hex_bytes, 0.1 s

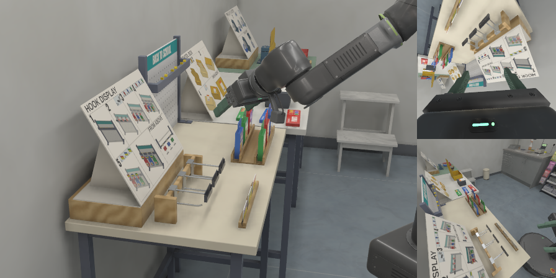R 65 369 1188, -43 64 64, -83 0 -56, 80. Base. Camera 1508, 0 35 94, 100 -1 0

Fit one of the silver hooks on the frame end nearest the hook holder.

80080080080080080045D8C76CA88E
